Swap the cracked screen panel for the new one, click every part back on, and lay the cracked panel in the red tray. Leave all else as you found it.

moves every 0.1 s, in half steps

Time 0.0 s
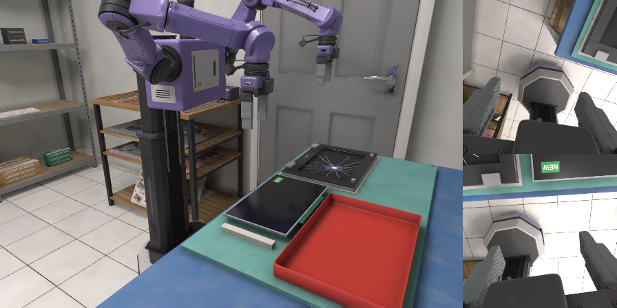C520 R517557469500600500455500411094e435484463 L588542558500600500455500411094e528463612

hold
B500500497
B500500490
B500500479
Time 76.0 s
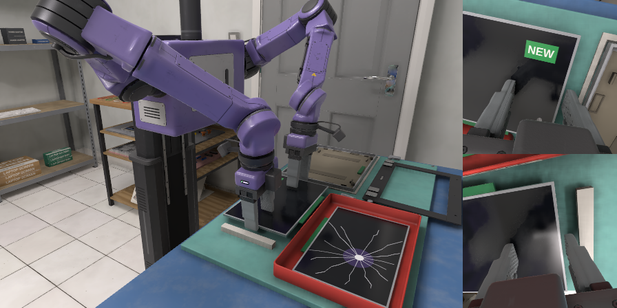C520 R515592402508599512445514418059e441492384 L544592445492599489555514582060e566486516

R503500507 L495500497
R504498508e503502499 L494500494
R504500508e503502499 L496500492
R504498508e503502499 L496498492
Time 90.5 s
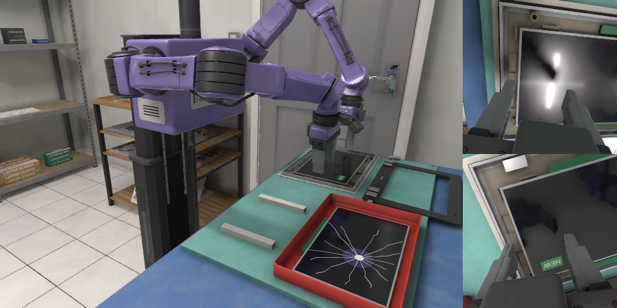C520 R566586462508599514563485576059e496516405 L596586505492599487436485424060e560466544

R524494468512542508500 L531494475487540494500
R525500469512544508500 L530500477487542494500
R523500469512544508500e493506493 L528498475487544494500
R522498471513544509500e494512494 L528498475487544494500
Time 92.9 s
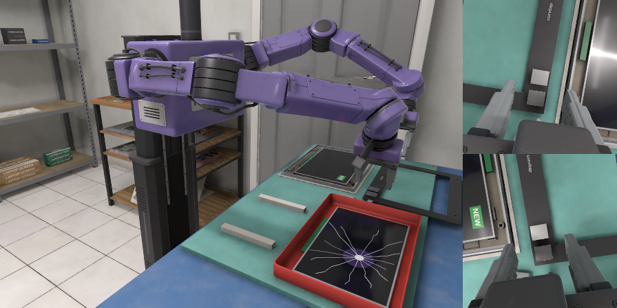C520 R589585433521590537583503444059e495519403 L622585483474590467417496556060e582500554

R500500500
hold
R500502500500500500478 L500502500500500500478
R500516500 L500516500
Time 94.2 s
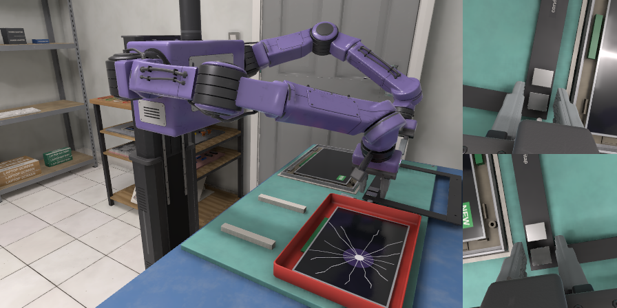C520 R589591432522590537583503444037e496522404 L623591483475591467417497555038e583502552

hold
hold
hold
R499498502 L497498501
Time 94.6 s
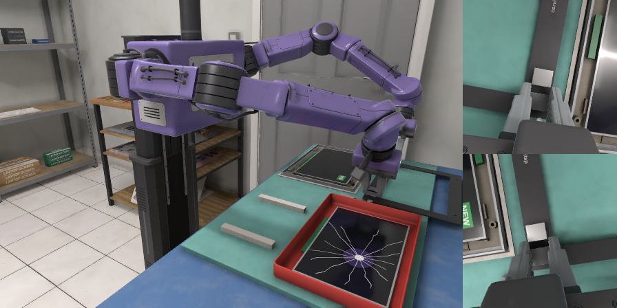C520 R589591432521591536583503444023e496522404 L623591483475591467417497555023e583502552

R493488507 L491488506
R482478517e482488481 L482478519
R455478540499500497500 L460478546498500499500
R430486562 L436488571
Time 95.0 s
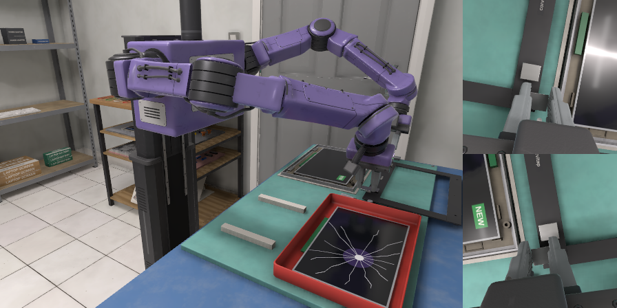C520 R584589436522591536583502444023e493520401 L619588487475591466416498555023e581499557

R411494580 L417496589498500499500
R404498587 L410498596498502499500
R403500589498498499500e465456477 L409500598498502499500
R404502587e472462484 L411500595
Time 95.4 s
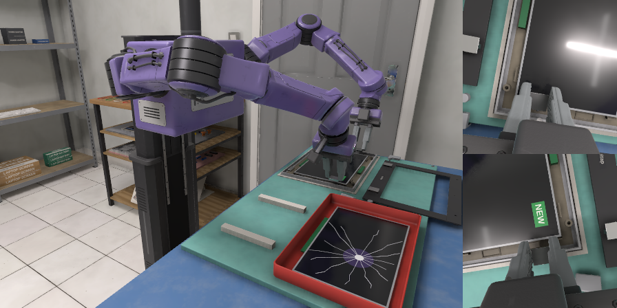C520 R568588451523591535583500444023e486512395 L603588504477591465416500555023e574494578

R415502578 L419502583500502500500
R429504564500500500500 L430504569
R456514541 L456514545
R477524521 L476524525
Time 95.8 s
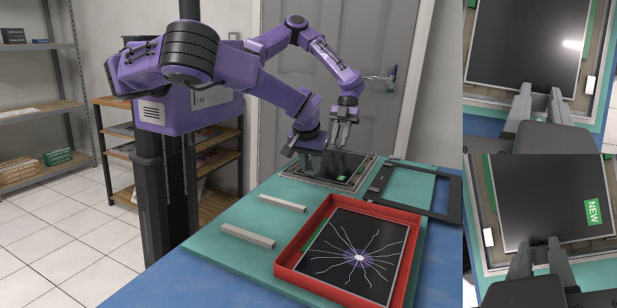C520 R557589462524591535583500444023e484506394 L592589515477591464417500556023e565494592

R493520507 L493522510
hold
R500502500
hold
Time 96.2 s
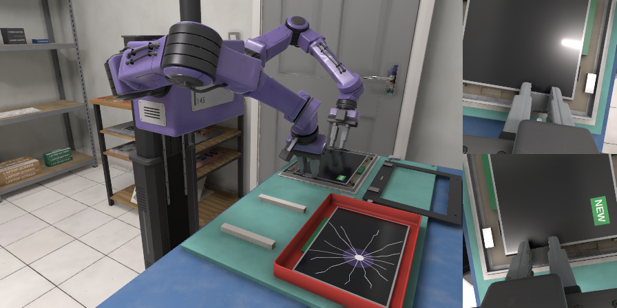C520 R556592462523591535583500444023e484507395 L592592516476591465417500556023e565495592

hold
R500502500 L501500498
R500504500 L502502497
R499506502 L501506498
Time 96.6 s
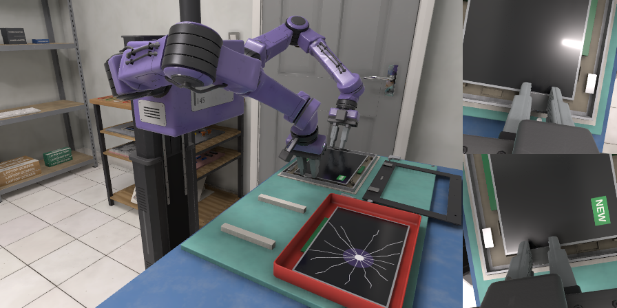C520 R556592462523591535583500444023e484507395 L592592516476591465417500556023e565495592

R499506502 L500508500
R500506500
hold
hold
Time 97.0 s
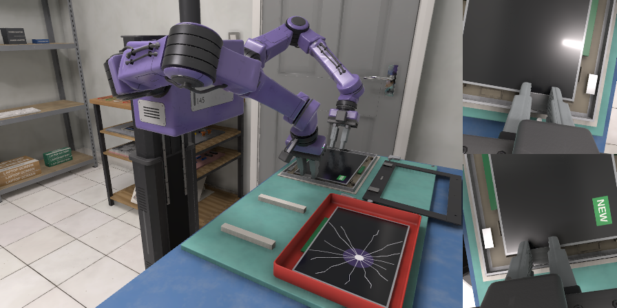C520 R556592463524591535583500444023e484507395 L592592516476591465417500556023e565496592

R501514498 L501514498500500500500
R504524498 L503522499e508520503
R504528498 L503526499e509520501
hold
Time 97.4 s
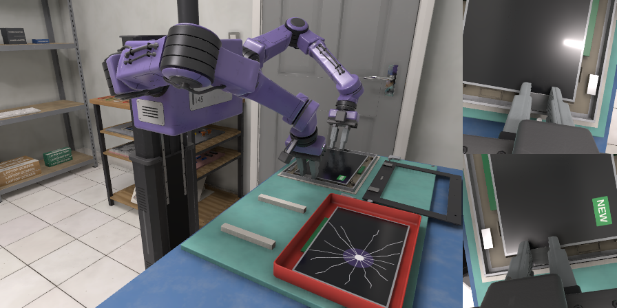C520 R556593463525590535583499444023e485508395 L592593515477591465417501556023e566497592

R501526498
R498524499 L500522500
R498518499e499510497 L499514502
R496510499 L496506502
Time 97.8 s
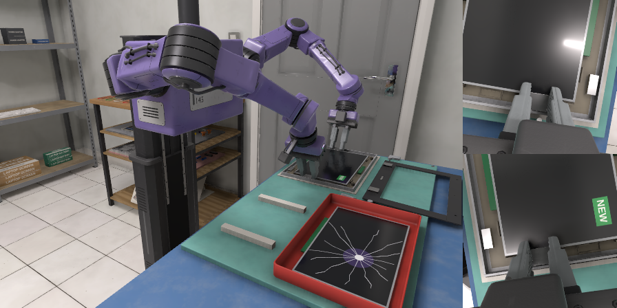C520 R556593463525590535583499444023e485508395 L592593515477591464417501556023e566497593

R496504499 L496500502
R494500498 L497496501
R497498498 L497494501
L498494499
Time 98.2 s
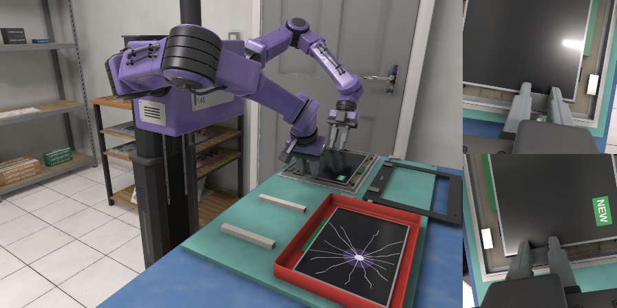C520 R556593462524590535583500444023e484508394 L592593515476591465417500556023e565496593

R499500497 L501498498
R501504498 L503502499
hold
hold
hold
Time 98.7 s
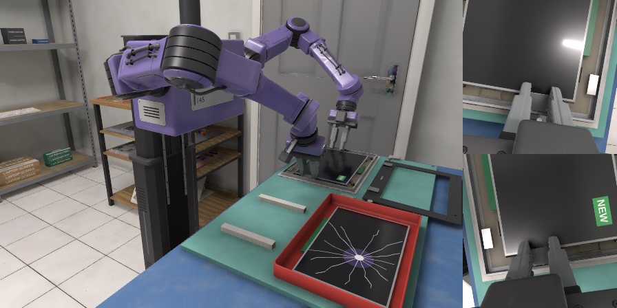C520 R556593462524591535583500444023e484508394 L592593515477591465417500556023e566497592

R501504498500500500515 L502500501500500500515
hold
R500502500
hold
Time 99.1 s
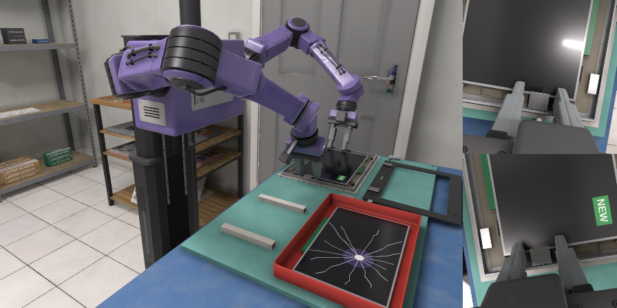C520 R556593462524591535583500444038e484508394 L592593515477591465417500556038e566497593

R500488500 L498488499
R500468500 L499466497
R514456490 L511454483
R537458477 L530460458502500501500
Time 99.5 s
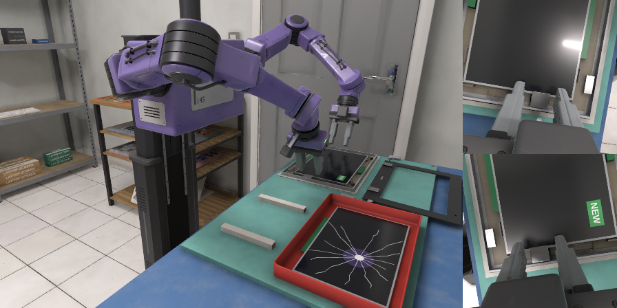C520 R557588462524591535583500444038e484506394 L593587514477591465417500556038e565494593

R565472456501500503500e513518506 L549476429
R588488443e526536512 L565490406
R601498435e533544519 L571498393501500503500
R605500432502500501500e539544528 L571500389
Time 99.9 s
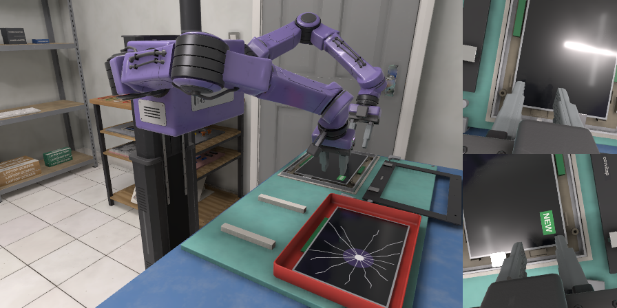C520 R573585452522591536583501445038e487510396 L604585498475591466417498556038e573493578

R601498435e547542538 L567500391
R596498439502502501500e551546546 L567498395500500500500
R583500447 L558500409
R565502459 L546500427
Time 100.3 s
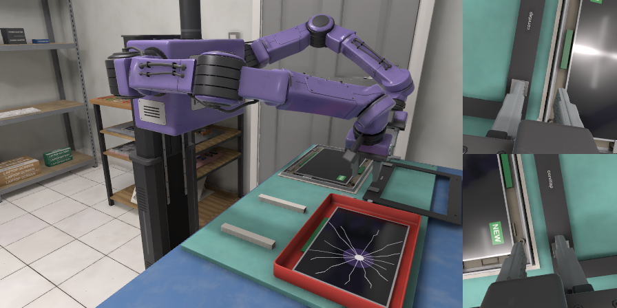C520 R589585441521591537583503444038e495518404 L615585481474591467417497556038e580496557

R542500473500500500500 L529500452
L515498477498498499500
hold
R500500500
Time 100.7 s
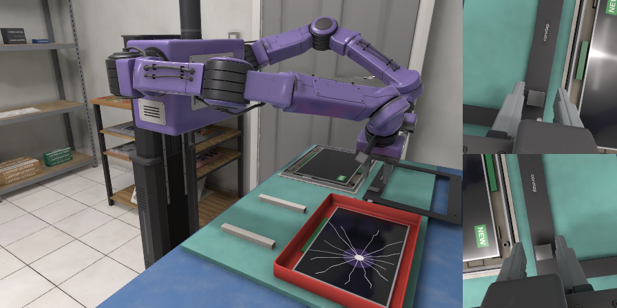C520 R593585439521591537583503445038e499520408 L618585476474591466417497556038e582498551

L500500500500500500500
hold
hold
hold
R500516500 L500516500
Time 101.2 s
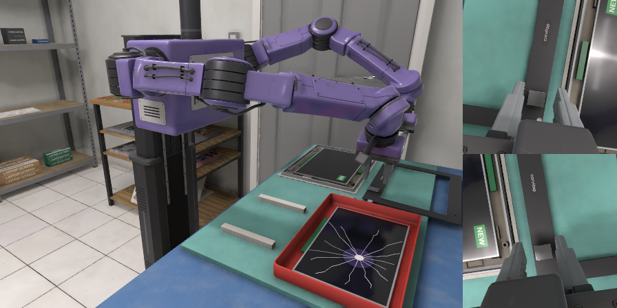C520 R593585439521591537583503444038e499520408 L618585476474591467417497556038e582498551

R501530498 L500530500
R501536498500502500500 L500536500
R503528499 L502530501
R500518500 L502518501
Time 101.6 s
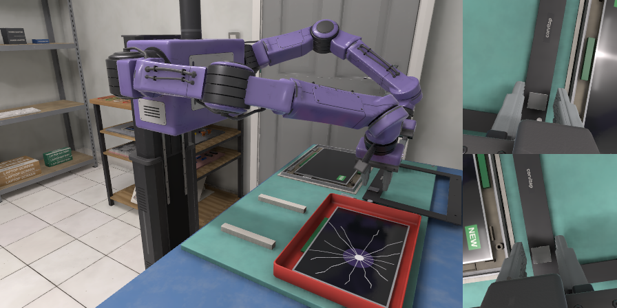C520 R593590439521591537583503444038e500523409 L618590476474591467417497556038e583501550

hold
hold
hold
R500500500500500500462 L498500499500500500462
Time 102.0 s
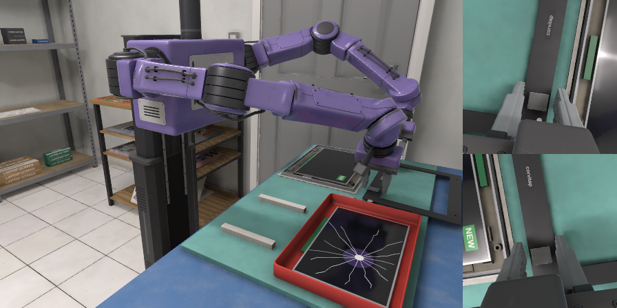C520 R593592439522591536583503444038e500523409 L618591476474591467417497556038e583501549

hold
hold
hold
R499498502 L499498502
R492486504 L496488509
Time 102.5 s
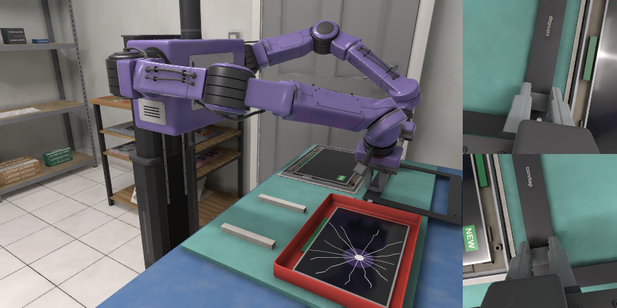C520 R593591439522591537583503444023e500523409 L618591476474591467417497556023e583501550

R483476511 L491478525
R456478526498500499500 L477478557
R429488542e458466448 L460486589498500499500
R408496556499498497500 L451494611499500497500
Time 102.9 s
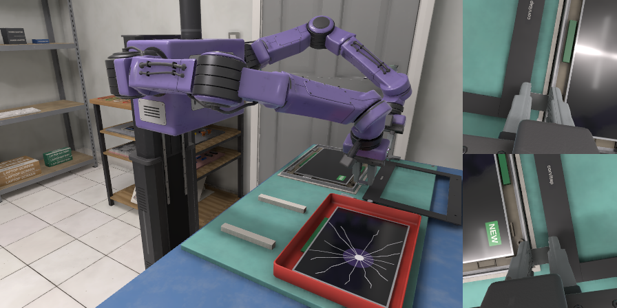C520 R585588444522591536582502443023e495518403 L614588487475591466417498555023e581497559

R403498560499498497500 L447498616498500496500e462490626
R411500554499498497500 L449502606
R428506544 L457506587
R455514528 L472514556
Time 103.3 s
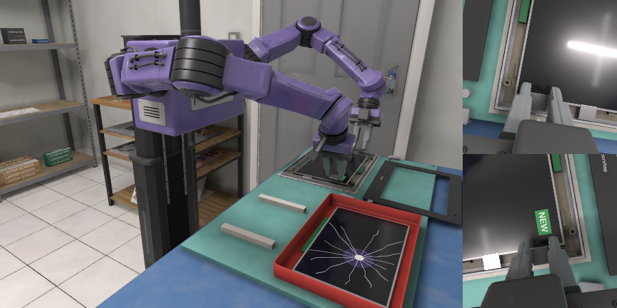C520 R570589453524591535583500444023e487512396 L606588505477591464417500555023e574496579

R478522515500500500500 L486524529
R493520503 L495522511
hold
hold
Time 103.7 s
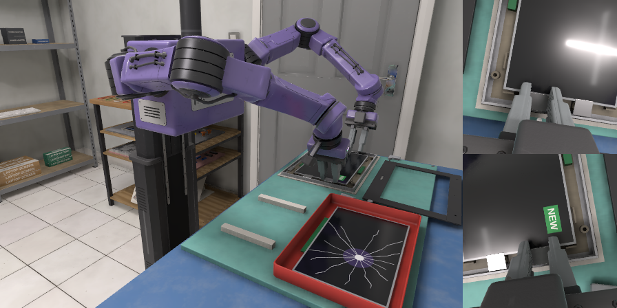C520 R568592454524591535583500444023e487512396 L605592507476591465417500556023e573497582

hold
hold
hold
R503502499 L501500498
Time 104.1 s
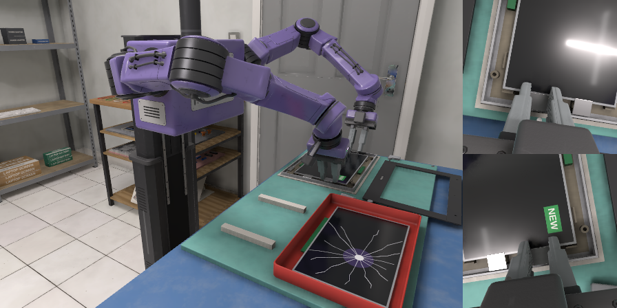C520 R568592454524591535583500444023e487512396 L604592507476591465417500556023e573497582

L501502498
R500506500 L501506498
R500508500 L501508498
L500506500
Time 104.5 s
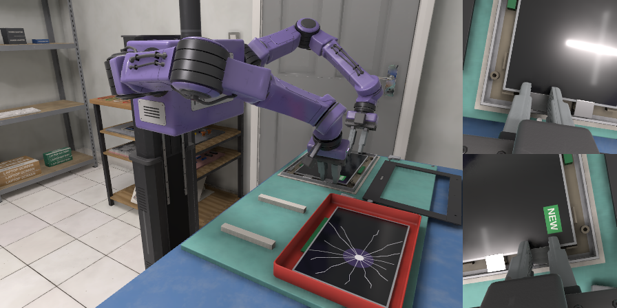C520 R569592454524590535583500444023e487512396 L605592507476591465417500556023e573498582

hold
hold
R503514499 L503514499
R504524498 L506524499
R504526498 L506526499
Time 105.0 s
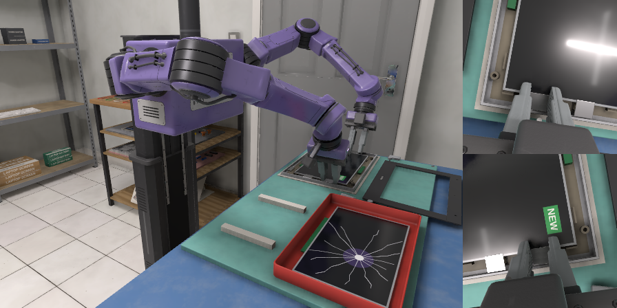C520 R569592454525590535583499444023e488513396 L604593507477591465417500556023e574498581

R504528498 L506526499
R504526498 L504526501
R501524498 L503524499
R500516500 L500516500
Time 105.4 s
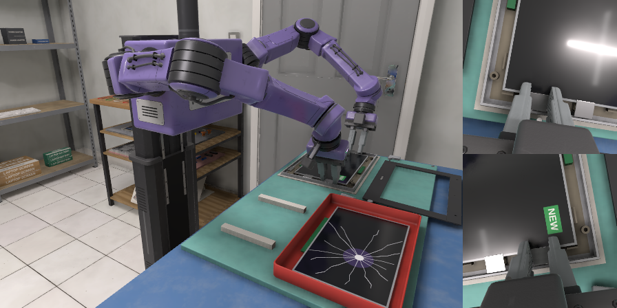C520 R569593454525590535583499444023e488513396 L604593507477591465417501556023e574498581

R498508499 L499508502
R498504499 L497502501
R498500499 L497498501
R498498499 L500498500
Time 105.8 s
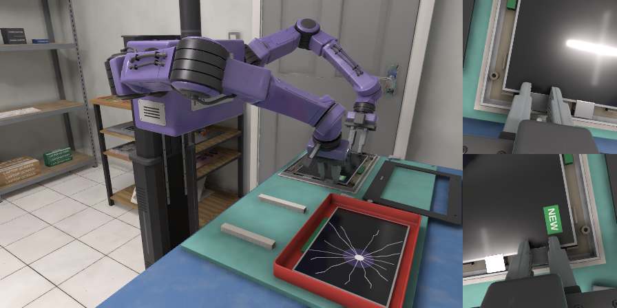C520 R569593454524590535583500444023e487512396 L604593507477591465417500555023e573498582

R499498497
R501500498 L503500499
R502502497 L503502499
R501504498
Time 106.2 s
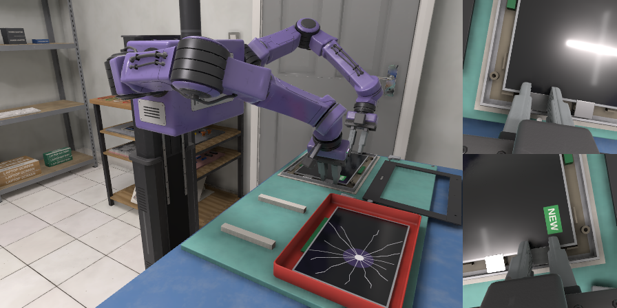C520 R569593454524590535583500444023e487512396 L605593507477591465417500556023e573498582

hold
hold
R501504498499500502515 L503504499500502500515
hold
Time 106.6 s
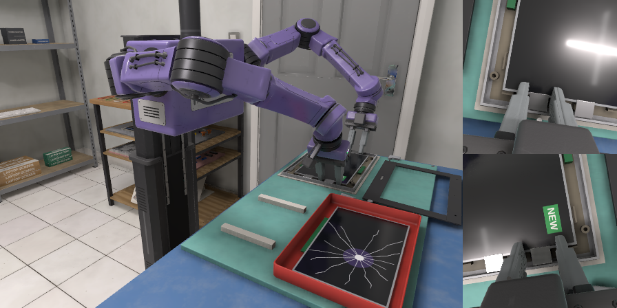C520 R569593454524591535583500444038e487512396 L605593507476591465417500556038e574498581

hold
hold
R500488500e497500498 L500488500
R500466500e493492496 L498468499
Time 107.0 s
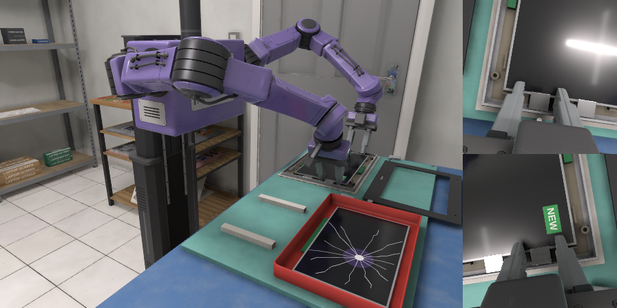C520 R569592454523591535583500444038e488512396 L605592507476591465417500556038e574498581

R511450495496504502500 L503458485504500498500
R527448489490512508500 L508462462512500493500
R543460483485522512500 L515478433519500489500
R554472476483528515500 L522494409526500486500
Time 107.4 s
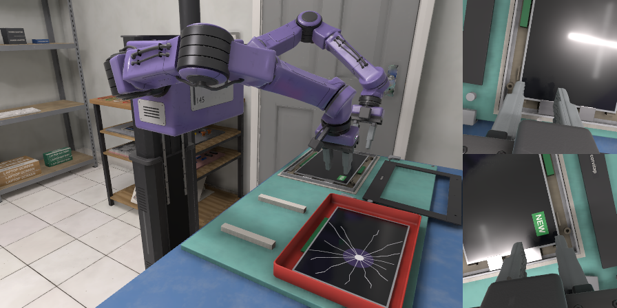C520 R574584452522594527578500437038e490507399 L607586500480594472417499556038e574492575

R553480475483526515500 L523504396530500484500
R541486482485520512500 L525508390531500482500
R527488489490514508500 L523508393529500481500
L522506397527500482500
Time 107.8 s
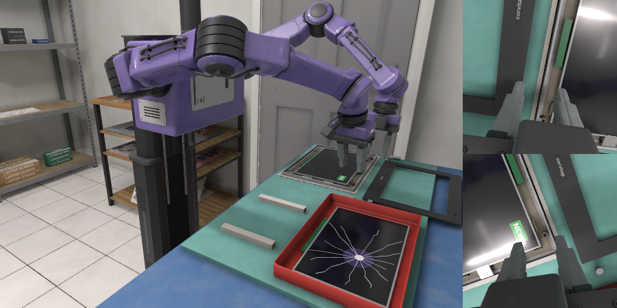C520 R581581449518597517570500428038e496504408 L611588481490599491417497556038e577487547

L518506411523500484500
L513504430518500488500
L507502457513500492500
R500500500 L504500479
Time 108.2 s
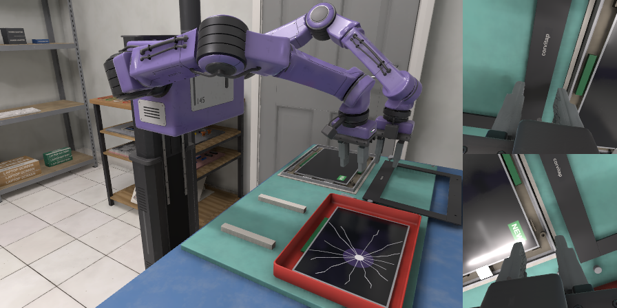C520 R581581448517597517569500428038e497504409 L613588469497600502417496556038e575490528

hold
L502500501
hold
hold
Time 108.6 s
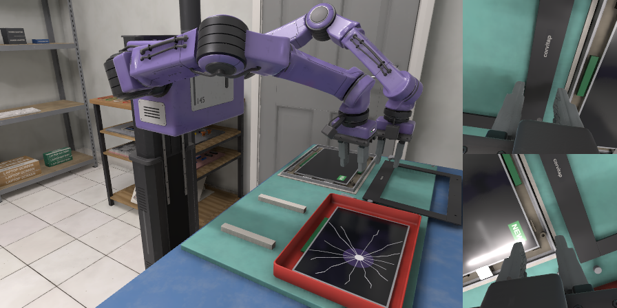C520 R581581448518597517569500428038e497504409 L614588469497600502417497556038e574490527

hold
L500516500500500500509
L500530500
L500536500
L500530500
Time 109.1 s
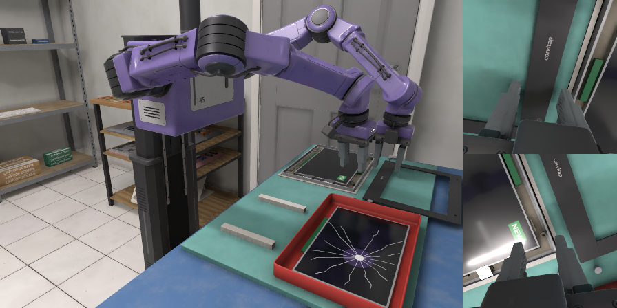C520 R581581448518597517569500428038e497504409 L614592469497600502417497556047e575492526

L500518500
hold
hold
hold
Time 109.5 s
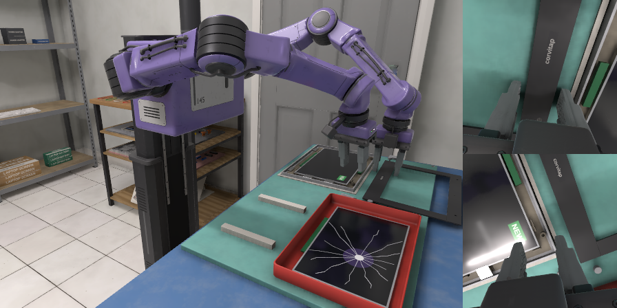C520 R581581448518597517569500428038e497504409 L614594469497600502417497556047e575493525

R500500500500500500462 L500500500500500500460
L500500500500500500460
L500500500500500500460
hold
